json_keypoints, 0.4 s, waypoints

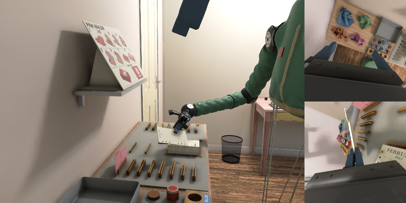R 592 -206 141, 37 87 -34, 43 -48 -77, 4. L 586 762 604, 36 2 -93, 4 -100 0, 110. Base. Camera 599 1050 573, 9 -97 -21, -100 -9 -1
{"right": {"points": [547.7, -310.4, 182.5, 586.6, -200.7, 150.6, 596.7, -212.3, 132.3]}, "left": {"points": [542.9, 759.5, 716.3, 589.1, 696.7, 604.3, 583.5, 826.6, 604.6]}, "base": [0.0, 0.0, 0.000]}

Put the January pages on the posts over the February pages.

{"right": {"points": [471.4, -360.0, 155.5, 538.0, -261.1, 138.7, 540.2, -267.8, 120.0]}, "left": {"points": [542.8, 759.3, 716.4, 589.0, 696.5, 604.4, 583.3, 826.4, 604.7]}}
